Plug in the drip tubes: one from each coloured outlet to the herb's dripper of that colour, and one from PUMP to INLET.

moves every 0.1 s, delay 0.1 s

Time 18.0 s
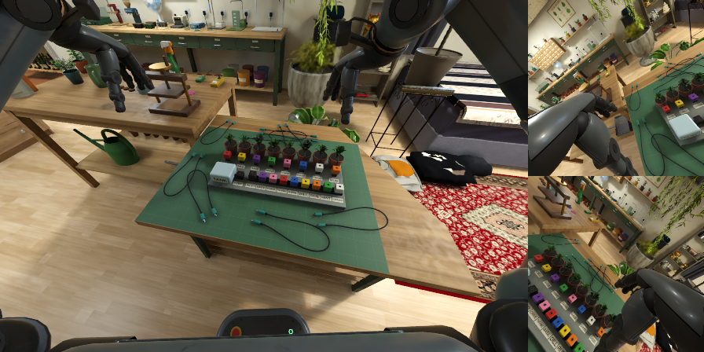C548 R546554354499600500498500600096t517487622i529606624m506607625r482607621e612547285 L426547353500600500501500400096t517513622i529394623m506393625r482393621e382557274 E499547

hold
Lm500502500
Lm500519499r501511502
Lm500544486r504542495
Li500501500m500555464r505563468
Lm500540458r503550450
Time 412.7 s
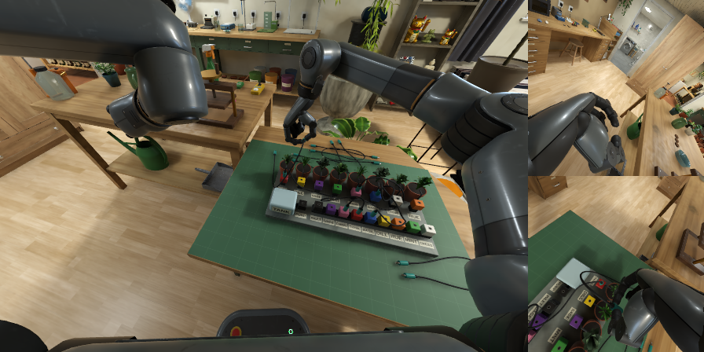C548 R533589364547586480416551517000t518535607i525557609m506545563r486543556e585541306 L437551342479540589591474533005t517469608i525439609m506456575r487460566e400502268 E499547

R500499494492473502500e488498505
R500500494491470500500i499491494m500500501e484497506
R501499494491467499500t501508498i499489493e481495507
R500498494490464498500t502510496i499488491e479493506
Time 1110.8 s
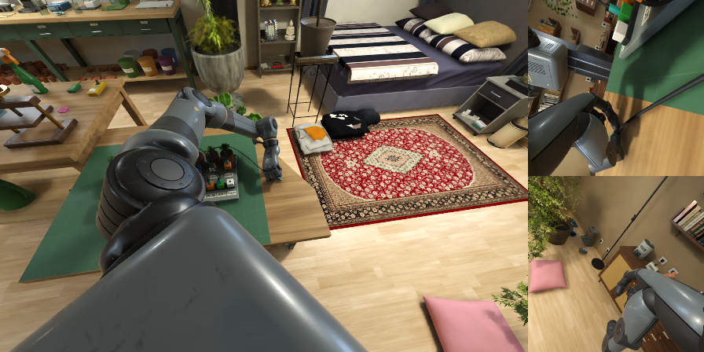C555 R621586235500600500557500418028t517516608i527577609m506544575r487540567e603515172 L515659355546582467533519592000t517466607i525444609m506456569r487459561e456570345 E543554

Li499510494m500500499r500500499
Lt502496498i500505497
Lt501500500i500500499m500500501r500500501
Lt500501500i500499500m500500501r500500501
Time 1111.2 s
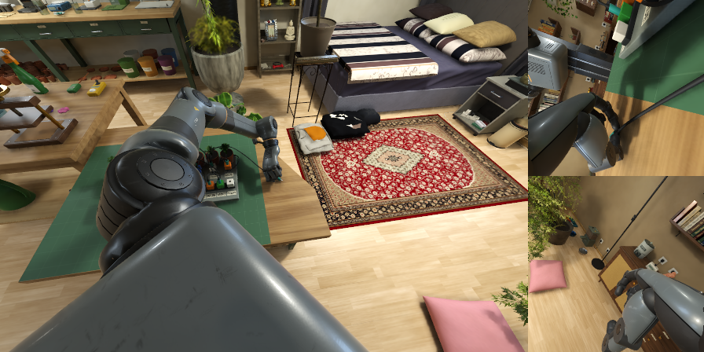C555 R621586235500600500557500418028t517516608i527577609m506544575r487540567e603515172 L515659355546582467533519592000t516466607i525444609m506456568r487459560e456570345 E543554

Lt500502500i500498500
Lt500503500i500497500
Lt500504500i500496500
Lt501505500i501491500m500500502r500501502
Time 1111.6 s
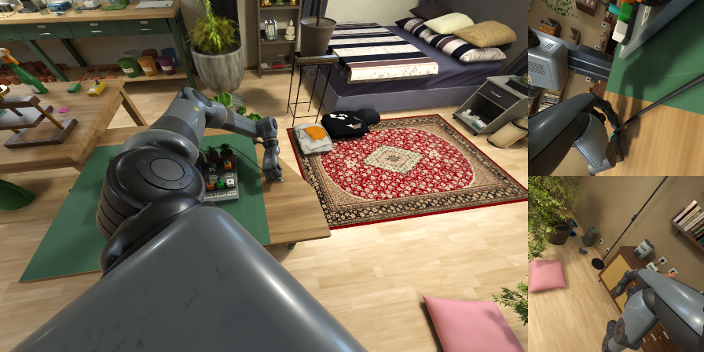C555 R621586235500600500557500418028t517516608i527577609m506544575r487540567e603515172 L515659355546582467533519592003t516469607i525442609m506456569r487459561e456570345 E543554

Lt501503500i501493500m500500504r500501504
Li500496500m500500504r500501504
Lm500500503r500500503
Li500501500m500500502
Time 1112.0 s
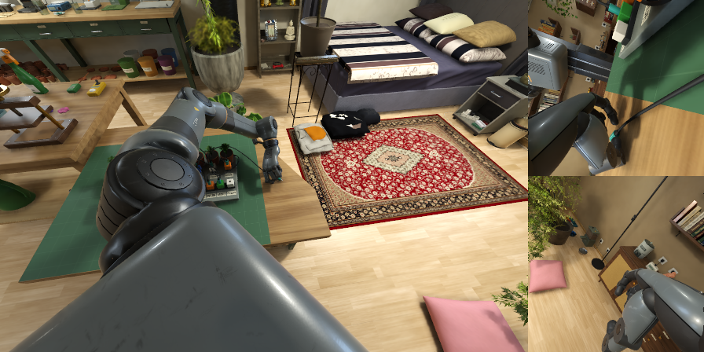C555 R621586235500600500557500418028t517516608i527577609m506544575r487540567e603515172 L515659355546582467533519592010t517472607i526435609m506456573r487460565e456570345 E543554

L500501500t501500501
L502501499
L506501497
L507501496t500501501
L504502497
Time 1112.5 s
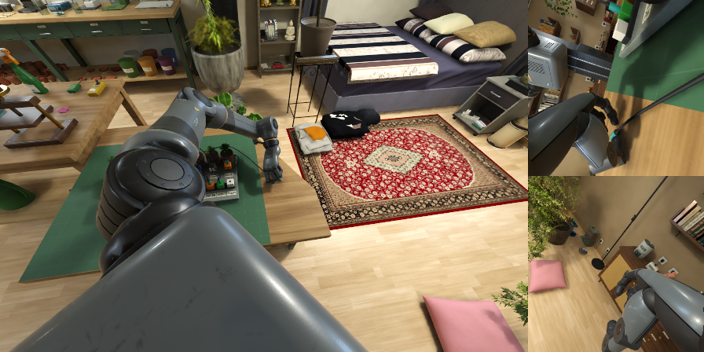C555 R621586235500600500557500418028t517516608i527577609m506544575r487540567e604515172 L517659354546582467533519593009t518471607i526435609m506456574r487459566e457570345 E543554

hold
hold
Lt500498501i500503500
Lt500496501i499505500
hold
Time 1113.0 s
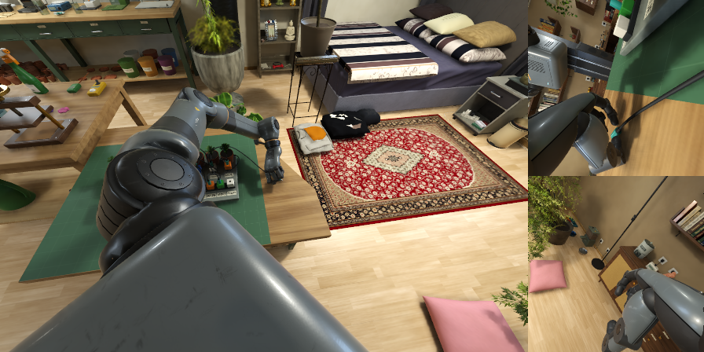C555 R621586235500600500557500418028t517516608i527577609m506544575r487540567e603515172 L517659354546582467533519593007t517470607i525437609m506456574r487459566e457571345 E543554

Li500505500
L500501499i500505500
Lt501498500i500505500
Lt501501500i500501500
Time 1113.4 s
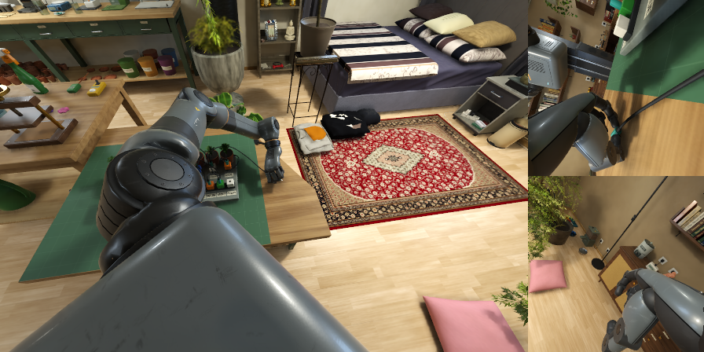C555 R621586235500600500557500418028t517516608i527577609m506544575r487540567e603515172 L517659354546582467533519593002t517468608i525443609m506456574r487459566e457571345 E543554

Lt501494497i499505497m500500499r500500499
Lt502488493i499510493m500500497r500500497
Lt503484492i499514491
Lt502487494i499512492m500500497r500500497
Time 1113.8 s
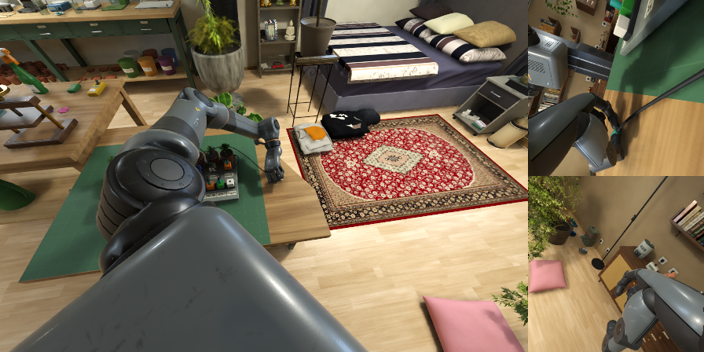C555 R621586235500600500557500418028t517516608i527577609m506544575r487540567e603515172 L517659354546582467533519592000t516466607i525444608m506456573r487459564e457571345 E543554

Lt503486493i499514491m500500497r500500497
Lm500500497
Lt504485493i499516490m500500497r500500497
Lm500500497
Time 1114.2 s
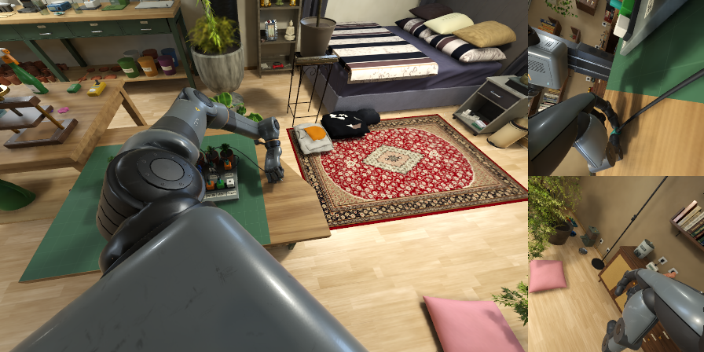C555 R621586235500600500557500418028t517516608i527577609m506544575r487540567e603515172 L517659354546582467533519592000t515466606i525444609m506456569r487459561e457571345 E543554

L499497499m500500497r500499497
L494482498501500503500
L490467497503499507500t504487494i499514491m500500497r500499498
L488469495505498511500t504489495i499512492m500499498r500499498
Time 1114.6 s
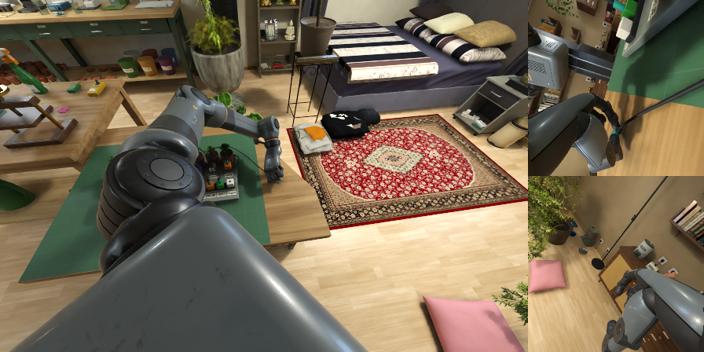C555 R621586235500600500557500418028t517516608i527577609m506544575r487540567e603515171 L515654353543584468532519593000t515466607i525444609m506456566r487458558e452564345 E543554

L487478494506498515500t504487494i499514491r500499499
L488485496506498517500t504488495i499512492m500499499
L489489497506498517500t503490496i499511493
L489491496507498517500t504489495i499512492
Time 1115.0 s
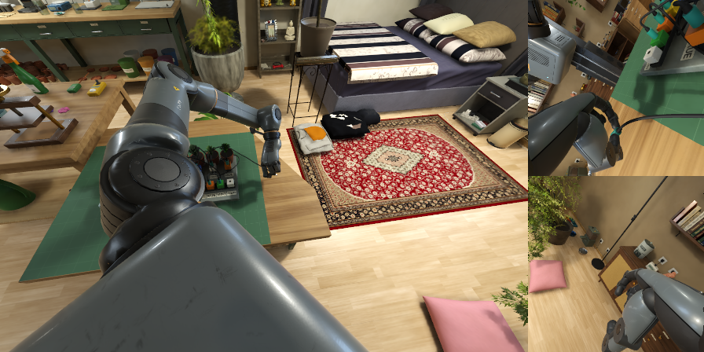C555 R621586235500600500557500418028t517516608i527577609m506544575r487540567e603515172 L509645352524595478525516595000t516466607i525444609m506455563r486457556e449555346 E543554

L489491495507498517500t503490496i499511493
L489491496506498517500t503492497i499509494
L489492496506498517500t503494498i499508495
L490493496507498517500
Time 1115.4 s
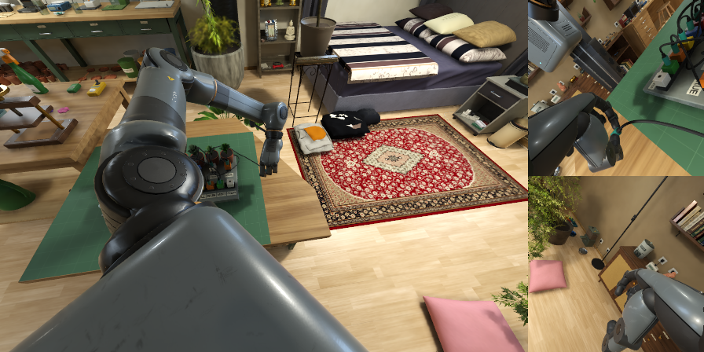C555 R621586235500600500557500418028t517516608i527577609m506544575r487540567e603515172 L503642350499599489519511598000t516466607i525444609m506455563r486457557e449550346 E543554

L490494496507498517500
L490494496506498517500e511491502
L490493496506498517500e511492502
L489493496507498517500
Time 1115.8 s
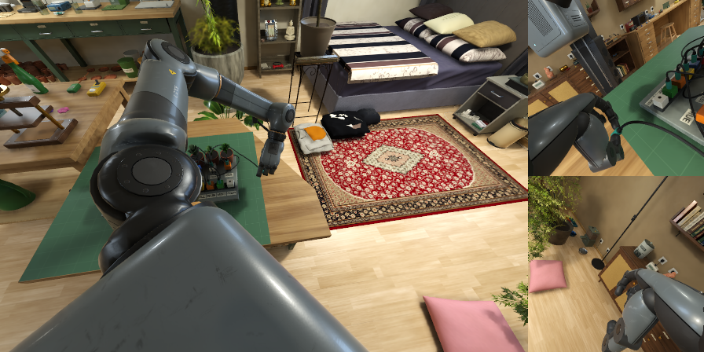C555 R621586235500600500557500418028t517516608i527577609m506544575r487540567e603514172 L498639349474597499514505599000t517466608i525444609m506455563r486457557e453546347 E543554

L489495496507497517500
L488494496507497517500
L488494497506498517500
L488494496506498517500
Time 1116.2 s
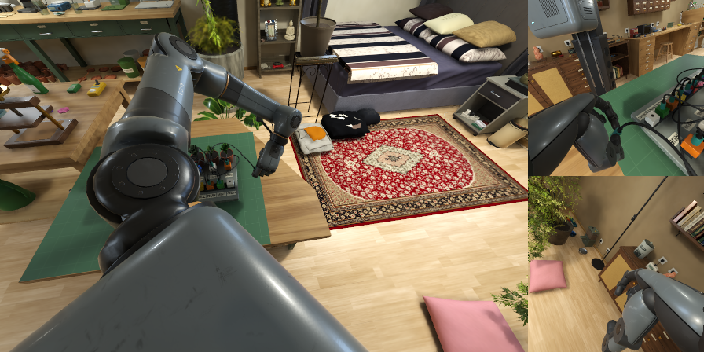C555 R621586235500600500557500418028t517516608i527577609m506544575r487540567e603515172 L492636348451587508510497599000t517466608i525444609m506455563r486457557e457545347 E543554

L488494496507498517500
L485494496507498517500
L484494496507498517500
L482494496507498517500
